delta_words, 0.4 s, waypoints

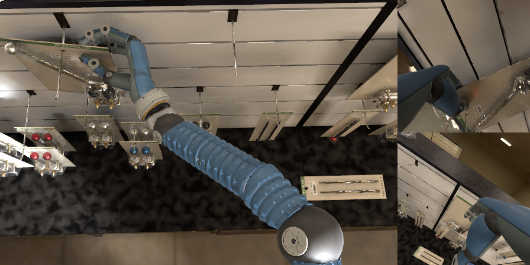R 658 787 243, 0 100 0, -3 0 100, 154, tips 26 -17 196, 37 167 199, 7 168 200, -22 168 194. L -279 927 521, -95 9 29, -28 13 -95, 0, tips 27 -65 197, 37 -88 199, 7 -88 199, -22 -90 192. Camera 2257, 1 95 31, 100 -1 0

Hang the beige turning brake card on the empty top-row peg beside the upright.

R right 0 tipaway 0t500500500 L right 3 up 13 near 24 tipaway 0t503475490i499512496m501509496r500501500
